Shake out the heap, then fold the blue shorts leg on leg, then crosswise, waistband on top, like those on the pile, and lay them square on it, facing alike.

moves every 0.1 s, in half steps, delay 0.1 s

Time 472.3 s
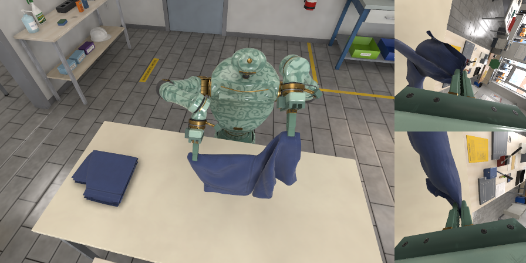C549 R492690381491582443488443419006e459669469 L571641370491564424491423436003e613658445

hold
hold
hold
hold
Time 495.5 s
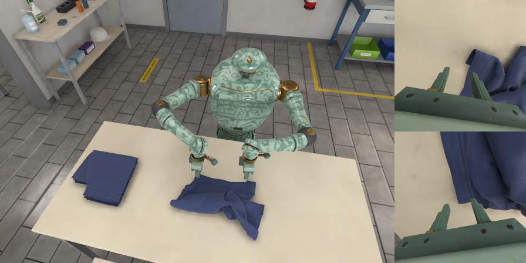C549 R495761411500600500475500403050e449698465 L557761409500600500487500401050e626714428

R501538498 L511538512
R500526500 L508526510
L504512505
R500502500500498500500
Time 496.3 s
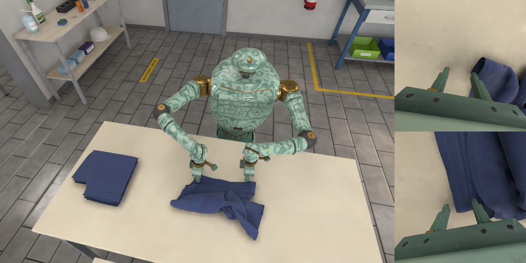C549 R495770410500600500476500403050e450703464 L559770411500600500487500401050e628720429

R507512500498502499500 L501514506502502501500
R506512499 L502512504
R502508501 L502506501
R501504503 L502504501
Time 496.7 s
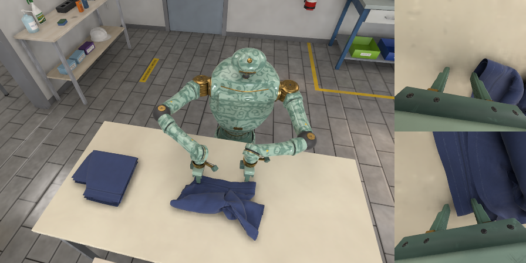C549 R496773410500600500475500403050e450704464 L559772412500600501486501401050e629721430

R501504503 L501504503
R500504500
R500506500
L500504500500500500500
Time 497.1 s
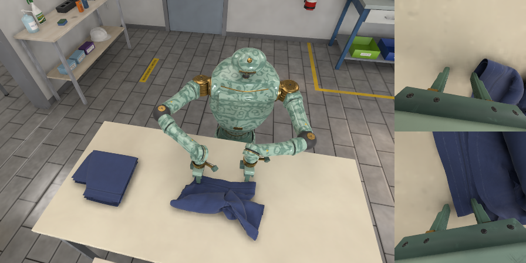C549 R496773410500600499475499403050e450704464 L559773412500600500486500401050e629722430

hold
hold
L502504501
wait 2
R500504500503498499493
hold
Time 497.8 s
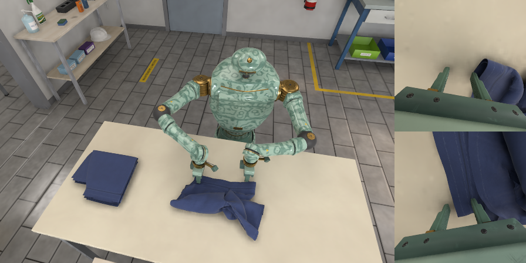C549 R496773410500600499475499403050e450705464 L559773412500600499486499401050e629722430

hold
R501504503
R501504503500500500493
hold
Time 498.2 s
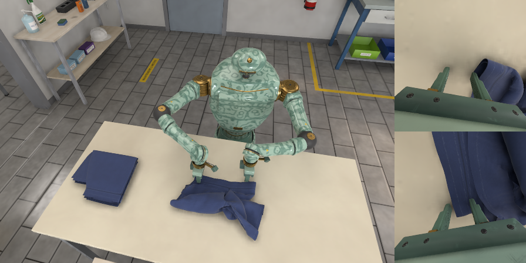C549 R496773410500600499476499403043e450705463 L559773412500600499486499401050e629722430

R501504503503500499497
hold
R501506503503500499492
hold
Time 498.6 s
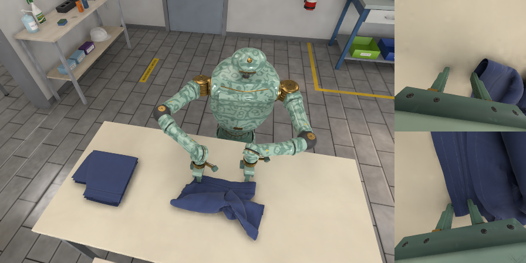C549 R496773410500600499476499403034e450705463 L559773412499600499486499401050e629722430

hold
hold
R501504503500500500493
hold
hold
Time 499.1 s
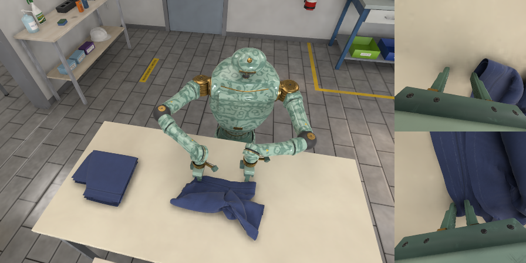C549 R496773410500600499476499403020e450705464 L559773412499600499485499401050e629722430

R499506502
R499506502503500499491
hold
R501506503502500501503
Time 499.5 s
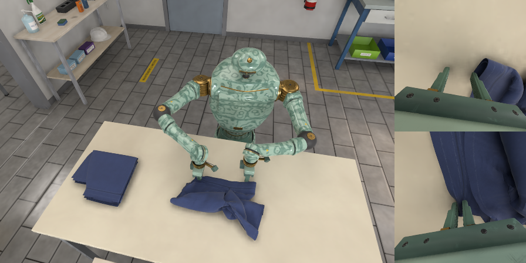C549 R496773410500600499476500403012e450705464 L559773412499600499485499401050e629722430

hold
R499504502500500500493
hold
R501506503
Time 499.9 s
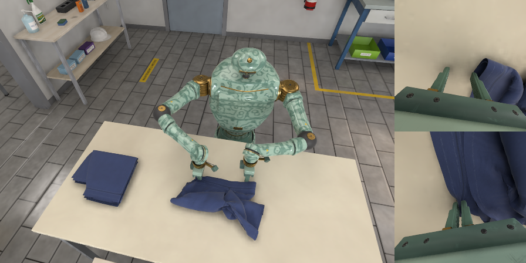C549 R496773410500600499476499403007e450704464 L559773412499600499485499401050e629722430

hold
hold
hold
hold
hold
hold
hold
hold
hold
hold
hold
R499504502
hold
R499506502
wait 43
R500500500500500500500
R498498499
R496500499
R493496500502498501500
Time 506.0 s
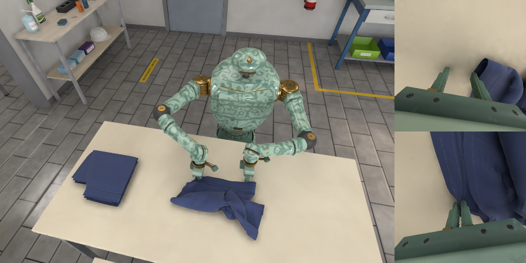C549 R496773410500600499476499403006e450704464 L559773412499600499486499401050e629722430

R494494498
R495492497500498500495
R492490497500498500500
R489490498
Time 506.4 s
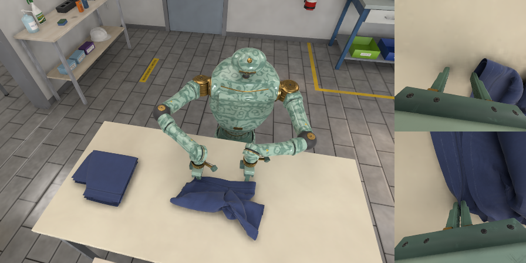C549 R495772409500600500477500403004e450704464 L559773412499600499486499401050e629722430

R489492498502498501500
R491494499
R492494497500496500500
R489496498
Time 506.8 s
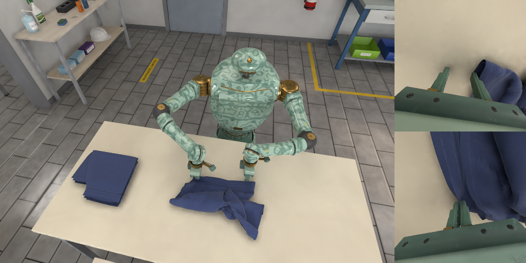C549 R493770409500600500478500402004e449703464 L559773412499600499486499401050e629722430

R487498498
R488500499
R488500499500498500500
R488498499
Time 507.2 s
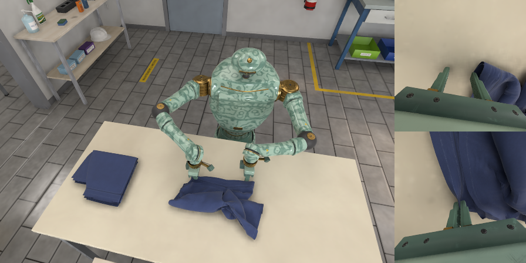C549 R491770408500600500480500402004e448702465 L559773412500600499486499401050e629722430

R488498499500498500500
R488498499
R488500499502498501500
R487500501
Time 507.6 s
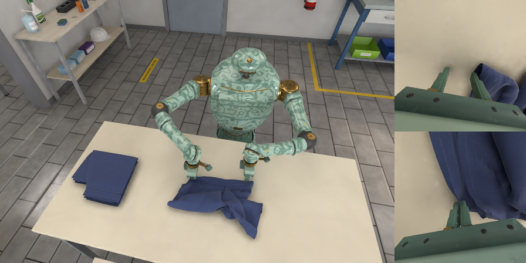C549 R488769408500600500481500402004e447702466 L559773412499600499486499401050e629722430

R488498499500498500500
R488498499
R488498499500498500500
R487498501
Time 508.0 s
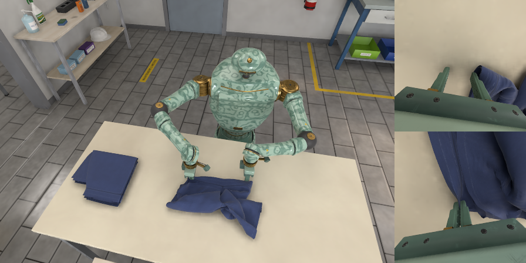C549 R486769408500600501482501402004e447702467 L559773412500600499486499401050e629722430

R487498501
R487500501500498500500
R488500499
R488498499
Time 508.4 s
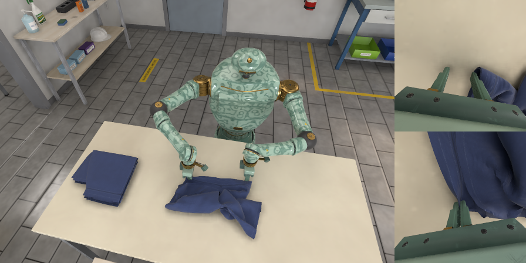C549 R483769408500600501484501401004e446702468 L559773412499600499486499401050e629722430

R487498501
R489500502499498502500
R489500502
R487498501500498500500
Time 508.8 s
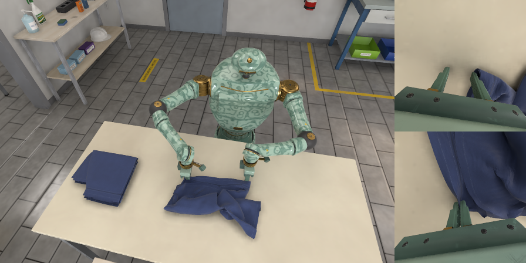C549 R481769408500600500485501401004e445702469 L559773412500600499485499401050e629722430

R487498501
R487500501
R489500502
R489500502500498500500
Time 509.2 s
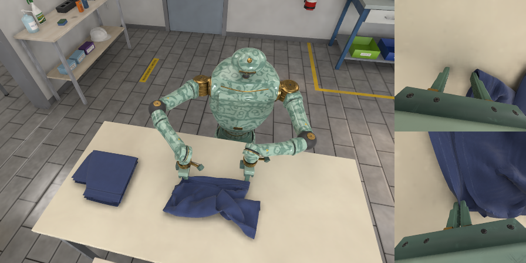C549 R478769408500600500485501401004e444702470 L559773412499600499485499401050e629722430

R489498502
R492498502
hold
hold
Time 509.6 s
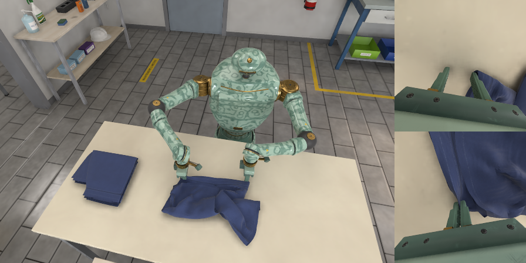C549 R476769408501600500486500401004e443702471 L559773412499600499485499401050e629722430

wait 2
R497500501
R494498498
R491498496
R489498495
R488498497499500502500 L502504501
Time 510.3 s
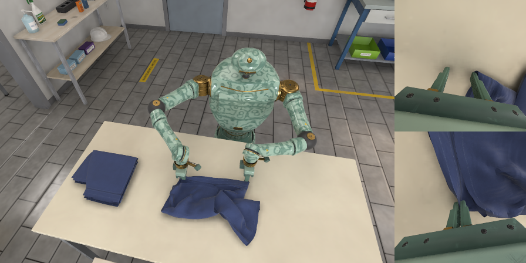C549 R475769408501600500486501401004e443702471 L559773412499600499485499401050e629722430

R488498497
R488498497
R488498497
R489498498
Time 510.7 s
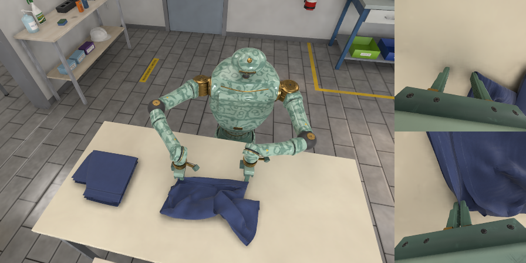C549 R473769407500600500486500401004e442702471 L559773412499600499485499401050e629722430

R491498499
R502500501 L500500500500500500500
hold
hold
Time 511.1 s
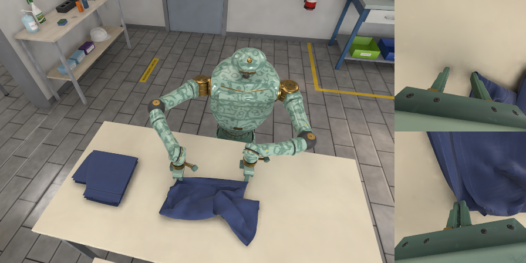C549 R472769406500600500486500401004e442701471 L559773412499600499485499401050e629722430

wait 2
L502500501
hold
R499498502 L502496501
L504488501
L504478501501498498500
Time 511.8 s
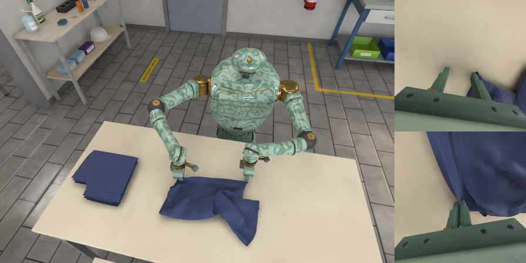C549 R472769407500600500486500401004e442701471 L559772412499600499485499401050e629722430

L503468502501496498500
L499466497
L497470491
L494474484
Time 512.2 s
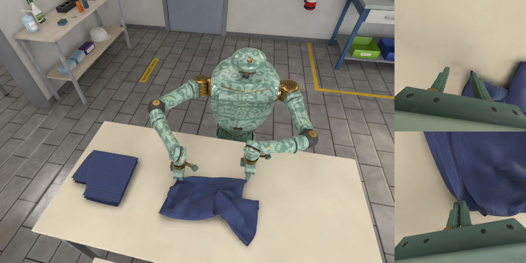C549 R472769407500600500486500401004e442701471 L559766412500600500487500401050e629717429

L491476475
L489480473
L488486478
L493492486
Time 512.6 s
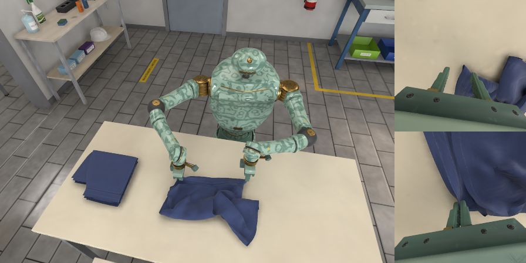C549 R472769407500600500486500401004e442701471 L557762406500600500487500401050e626714428

hold
hold
hold
L497506501
L493512500500498500500
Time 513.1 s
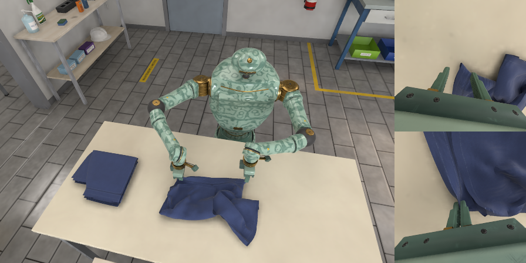C549 R472769407500600500486500401004e442701471 L557761405500600500487500401050e624713428

L488520499
L487526498500498500500
L484532499500496500500
L484530499
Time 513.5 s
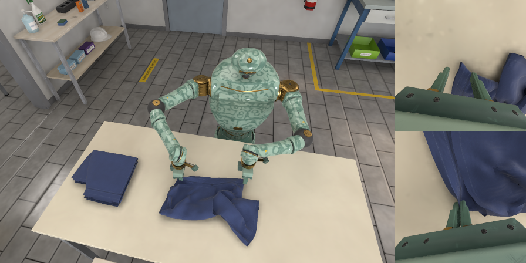C549 R472769407500600500486500401004e442701471 L554765405500600500488500401050e622716428

L487524498
L493516500
L497508501
hold
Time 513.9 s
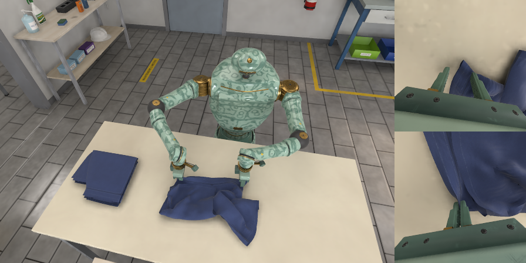C549 R472769407500600500486500401004e442701471 L552771404500600501489501401050e619719429

L499500502500498500500
hold
hold
hold
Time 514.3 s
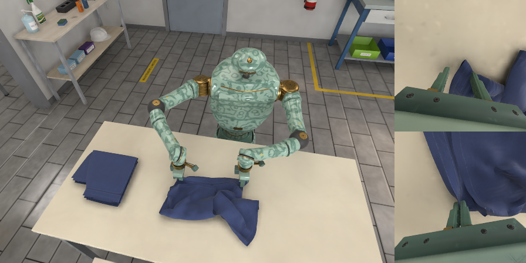C549 R472769407500600500486500401004e442701471 L551771404500600500490500400050e619719429

hold
L500502500
hold
L501502503
L501502503
hold
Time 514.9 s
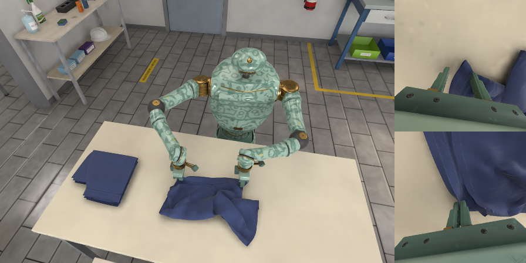C549 R472769407500600500486500401004e442701471 L551772404500600500490500400050e619720429

L500502500
L500502500
hold
L501502503
hold
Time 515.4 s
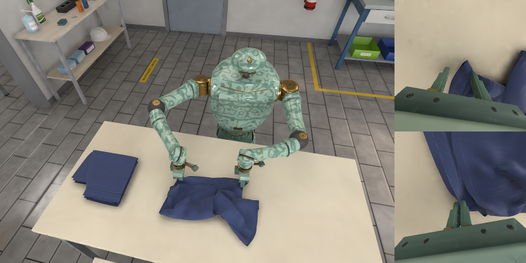C549 R472769407500600500486500401004e442701471 L551772404500600500490500400050e619720429

L500502500
L500502500
hold
L501502503500500500492
hold
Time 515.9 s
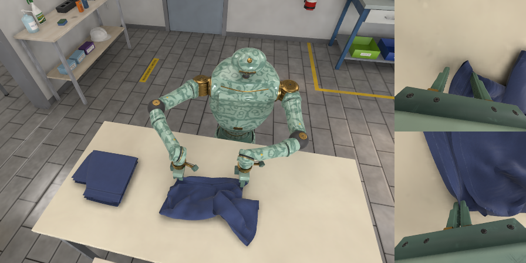C549 R472769407500600500486500401004e442701471 L551772404500600500490500400050e619720429

hold
hold
L500502500500500500491
hold
L501502503500500500490
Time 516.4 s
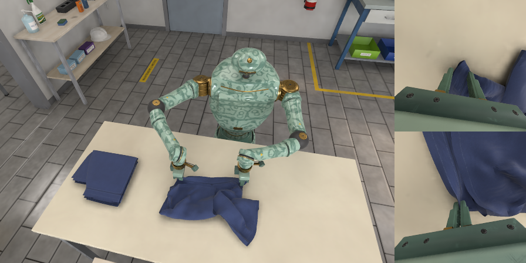C549 R472769407500600500486500401004e442701471 L551772404500600499490500400033e619720429

L501504503502500501490
hold
hold
L501504503501500498490
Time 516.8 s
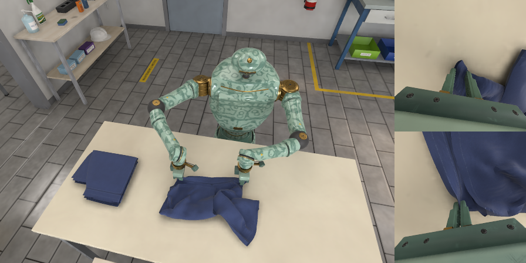C549 R472769407500600500486500401004e442701471 L551772404500600500490500400023e619720429

L501504503501500498490
L501504503501500498494
hold
hold
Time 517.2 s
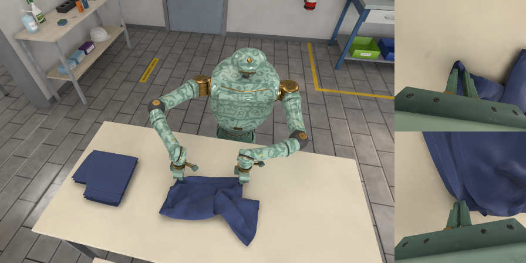C549 R472769407500600500486500401004e442701471 L551772404500600500490500400012e619720429

L501504503502502501503
L501504503502502501495
L502504501500500500500
hold
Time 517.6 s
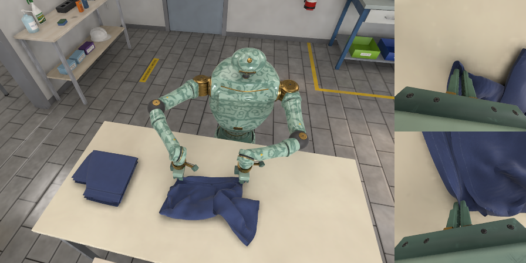C549 R472769407500600500486500401004e442701471 L551772404500600500490500401003e619720429

hold
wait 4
R502488501499498502500 L502492501
R505476503 L503478499
R509460504497500501500 L505458496497502501500
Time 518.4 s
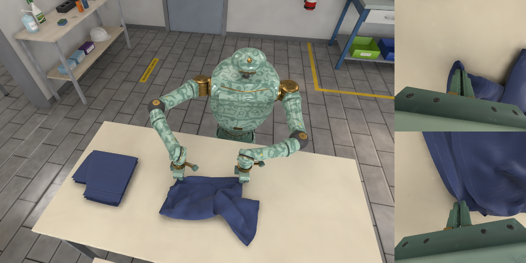C549 R472768407499600500486500401004e442701471 L551772404500600500490500401003e619720429

R511446505496500499500 L506442494494502501500
R514436507494500501500 L510428492494502501500
R517428507494500501500 L513420492494502501500
R519424503493500500500 L513418492493502500500
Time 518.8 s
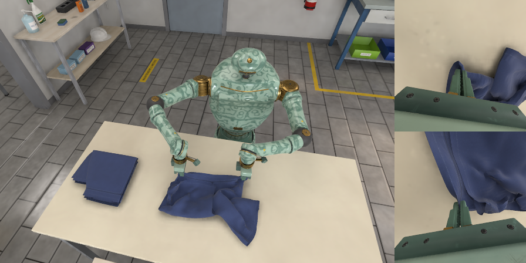C549 R474758407499600497487497401004e442696473 L553761403500600497489497401003e621713428

R519424501492500502500 L516420491493502500500
R520426499490498501500 L517422489492502502500
R522426496487498501500 L519422489489502502500
R526426493486500503500 L520422487484502502500
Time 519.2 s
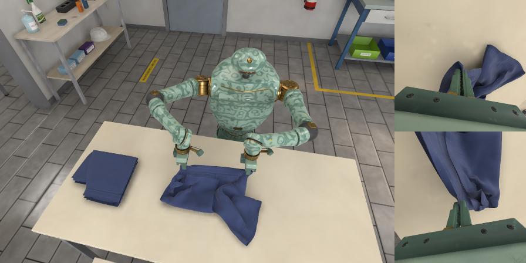C549 R478742407499600491487490401004e442689474 L556744400499600491487491401003e624702428

R527426492484500502500 L523422487484500502500
R530426491484500502500 L528422487484500502500
R532426492483500503500 L532422485483500503500e528466509
R533424490483500503500 L532422485483500503500
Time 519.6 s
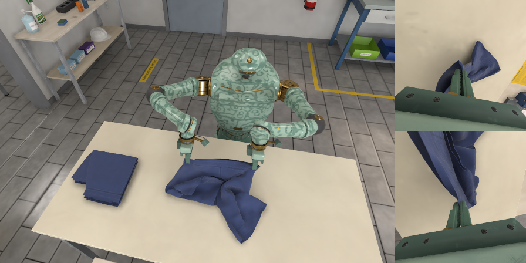C549 R484727405497598480487480403004e444682475 L561728397497598480487480403003e629692429

R534426489483500503500 L533426483484500502500
R534426489483500501500 L533424483483500501500
R535426487483500501500 L534424484483500501500
R534424489483500503500 L536424485483500503500
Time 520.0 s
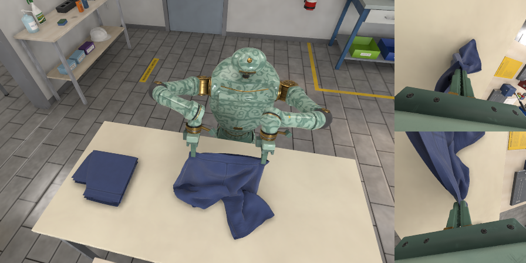C549 R491711403496595468488468406004e448675474 L568712394496595469487468406003e634685432

R537424488483500503500 L535424483483500503500
R535426490482500502500 L535424483484500502500
R532424488482500502500 L533422483483500501500
R529422488482500502500 L530422484482500502500e509478511
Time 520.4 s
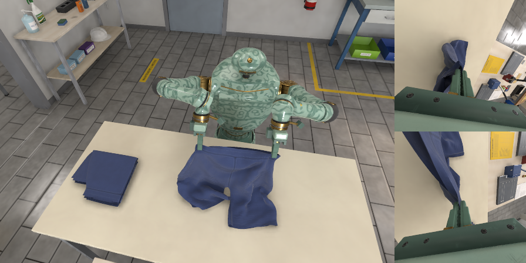C549 R498697401494591459488459410004e454668473 L574698390494591459488459410003e639678435

R532422488482500502500 L530422484481500504500e512484511
R530422487479500503500 L530422484479500503500e508482510
R529420486478500504500 L529420486477498502500e505480511
R526422486476500503500 L527422484477500502500
